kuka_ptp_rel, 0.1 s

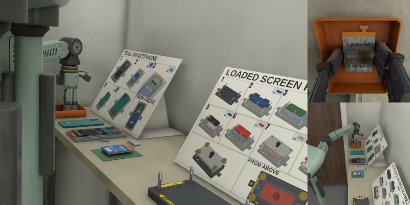R joints -18 98 83 58 87 100 29, 867 -133 22, 0 0 -100, -94 -34 0, 57. Torso joints 570. Base. Camera -461 -249 333, 97 -16 -19, -15 -99 8

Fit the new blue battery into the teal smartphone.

PTP_REL {A1 0.29, A2 0.90, A3 -0.36, A4 -0.70, A5 -0.44, A6 0.80, A7 0.27}
